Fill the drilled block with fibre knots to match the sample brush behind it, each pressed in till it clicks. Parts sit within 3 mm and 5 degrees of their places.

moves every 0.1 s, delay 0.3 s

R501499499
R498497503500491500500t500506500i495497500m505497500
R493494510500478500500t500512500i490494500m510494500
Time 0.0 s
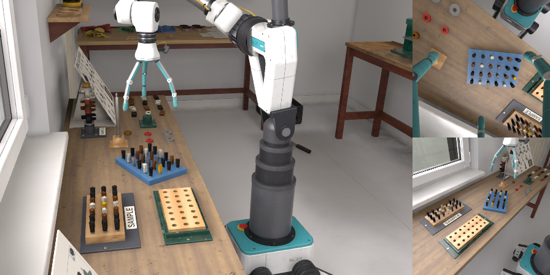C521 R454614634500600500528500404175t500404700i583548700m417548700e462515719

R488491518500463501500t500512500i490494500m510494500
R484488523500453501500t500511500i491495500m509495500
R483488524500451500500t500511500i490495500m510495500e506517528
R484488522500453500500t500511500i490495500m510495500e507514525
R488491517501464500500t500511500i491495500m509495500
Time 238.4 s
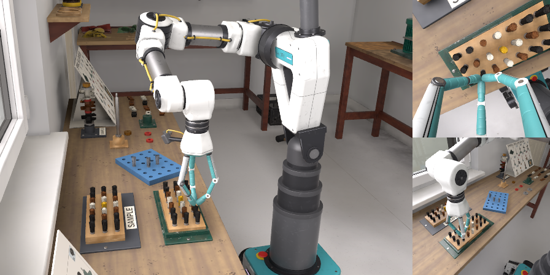C521 R498649526500600500570500571001t500493700i506504700m494504698e465551603

R501513500
R501517500
R502519500
R501520500
hold
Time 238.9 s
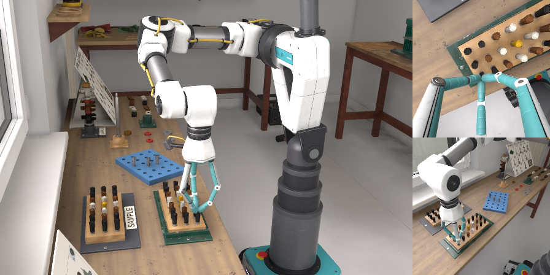C521 R499652521500600500570500571000t500493700i505503698m494504698e466553600

hold
hold
R501506499
R501494499i500500501
R499489499
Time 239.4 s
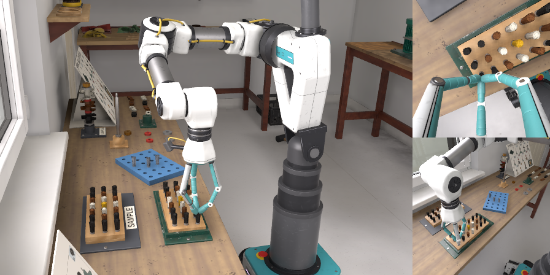C521 R499652522500600499571501571000t500494699i506503697m495503697e466554599

R496487499
R486489498
R477495496
R478502496
R488506497
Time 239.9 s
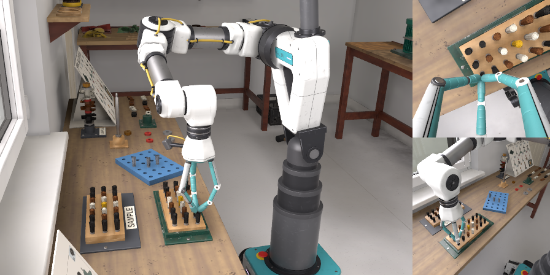C521 R498649521500600500570500571001t500493700i506503698m494504698e465552600

R497510499
R501513499
R501517500
R501518500
R501519501
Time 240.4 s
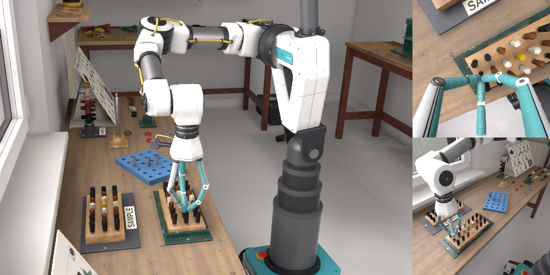C521 R491651520500600500570500571001t500493700i506503698m494504698e465554601

hold
Ri499499501m500499501
hold
hold
R501505500
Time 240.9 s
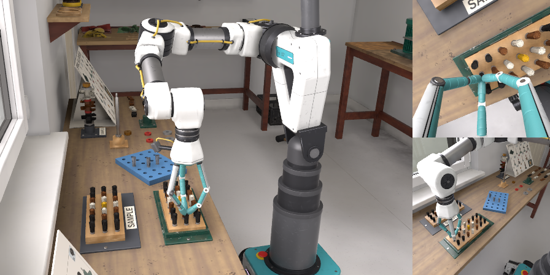C521 R491652520500600499571501571001t500495698i507504698m495505697e465555601

R501494500
R499489500
R496487499
R485489497e499494505
R476495494e499499504
